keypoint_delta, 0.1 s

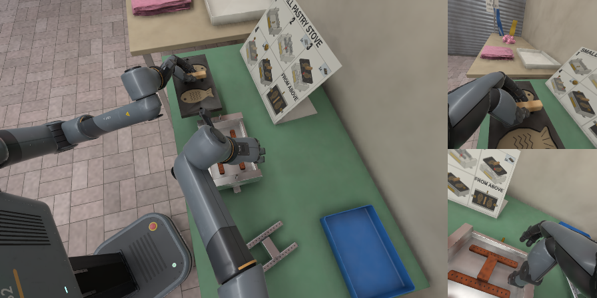R 56 590 255, -8 98 20, 99 5 13, 71, tips 17 3 123, 28 90 125, 6 91 125, -17 91 121. L -101 553 522, 68 70 21, 30 0 -95, 11, tips 16 -34 123, 25 -61 125, 6 -62 125, -13 -55 121. Base. Camera 723, 1 91 41, 100 -1 0

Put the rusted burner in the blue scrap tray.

R471501547513507464511501477t500500500i500500500m500500500r500500500 L478495533497500516503499494t510456473i498529486m500518491r500504498 B500500500
